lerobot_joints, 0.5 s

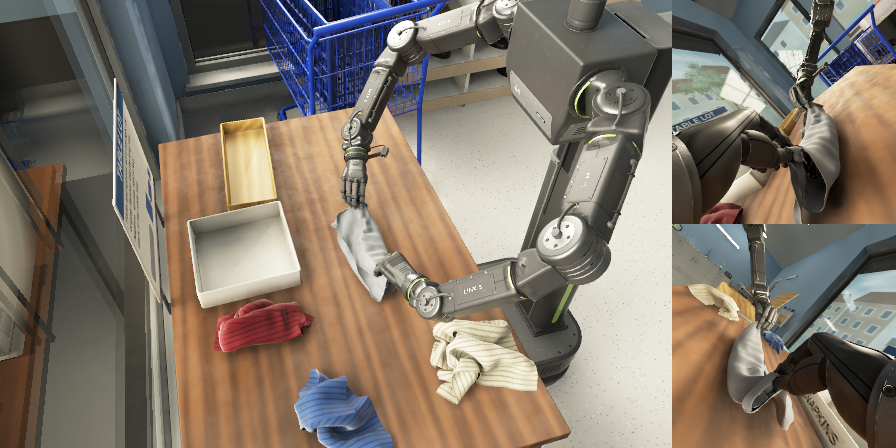R joints 56 41 -94 80 -2 27 59, 515 -54 877, 17 56 -81, 25 77 59, 0, tips 11 35 105, 18 43 106, 1 42 107, -11 39 102, -23 40 91. L joints 71 50 -119 77 23 44 42, 509 171 879, 18 -56 -81, -26 77 -59, 0, tips 14 -38 104, 19 -47 107, 4 -34 103, -10 -38 102, -23 -40 91. Torso joints 796. Base. Camera 789 919 1906, -14 -66 -74, -97 24 -3
{"right_j1.pos": 56.0, "right_j2.pos": 41.4, "right_j3.pos": -93.6, "right_j4.pos": 80.1, "right_j5.pos": -2.2, "right_j6.pos": 27.3, "right_j7.pos": 58.9, "right_grip.pos": 0, "right_thumb_x.pos": 10.8, "right_thumb_y.pos": 34.9, "right_thumb_z.pos": 104.8, "right_index_x.pos": 18.3, "right_index_y.pos": 43.5, "right_index_z.pos": 105.9, "right_middle_x.pos": 1.3, "right_middle_y.pos": 42.3, "right_middle_z.pos": 106.9, "right_ring_x.pos": -10.7, "right_ring_y.pos": 38.6, "right_ring_z.pos": 102.4, "right_little_x.pos": -23.3, "right_little_y.pos": 39.6, "right_little_z.pos": 91.3, "left_j1.pos": 71.0, "left_j2.pos": 50.1, "left_j3.pos": -118.8, "left_j4.pos": 76.6, "left_j5.pos": 22.6, "left_j6.pos": 43.7, "left_j7.pos": 41.7, "left_grip.pos": 0, "left_thumb_x.pos": 13.6, "left_thumb_y.pos": -38.4, "left_thumb_z.pos": 104.3, "left_index_x.pos": 18.6, "left_index_y.pos": -47.2, "left_index_z.pos": 106.9, "left_middle_x.pos": 3.9, "left_middle_y.pos": -33.9, "left_middle_z.pos": 102.7, "left_ring_x.pos": -10.4, "left_ring_y.pos": -38.3, "left_ring_z.pos": 102.5, "left_little_x.pos": -22.9, "left_little_y.pos": -40.0, "left_little_z.pos": 91.3, "t1.pos": 796.5, "forward.pos": 0.0, "left.pos": 0.0, "turn_left.pos": 0.0}

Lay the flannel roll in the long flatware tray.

{"right_j1.pos": 63.3, "right_j2.pos": 44.6, "right_j3.pos": -99.9, "right_j4.pos": 90.6, "right_j5.pos": -2.8, "right_j6.pos": 13.8, "right_j7.pos": 65.7, "right_grip.pos": 0, "right_thumb_x.pos": 18.1, "right_thumb_y.pos": 71.6, "right_thumb_z.pos": 82.6, "right_index_x.pos": 14.6, "right_index_y.pos": 20.7, "right_index_z.pos": 93.7, "right_middle_x.pos": 5.0, "right_middle_y.pos": 29.1, "right_middle_z.pos": 99.3, "right_ring_x.pos": -10.7, "right_ring_y.pos": 38.5, "right_ring_z.pos": 102.4, "right_little_x.pos": -23.3, "right_little_y.pos": 39.6, "right_little_z.pos": 91.3, "left_j1.pos": 77.6, "left_j2.pos": 54.2, "left_j3.pos": -121.7, "left_j4.pos": 87.6, "left_j5.pos": 23.9, "left_j6.pos": 30.5, "left_j7.pos": 43.4, "left_grip.pos": 0, "left_thumb_x.pos": 17.8, "left_thumb_y.pos": -72.7, "left_thumb_z.pos": 82.5, "left_index_x.pos": 15.1, "left_index_y.pos": -22.7, "left_index_z.pos": 94.8, "left_middle_x.pos": 5.1, "left_middle_y.pos": -28.4, "left_middle_z.pos": 98.6, "left_ring_x.pos": -10.4, "left_ring_y.pos": -38.3, "left_ring_z.pos": 102.5, "left_little_x.pos": -22.8, "left_little_y.pos": -39.9, "left_little_z.pos": 91.3, "t1.pos": 797.1, "forward.pos": 0.0, "left.pos": -0.1, "turn_left.pos": 0.0}
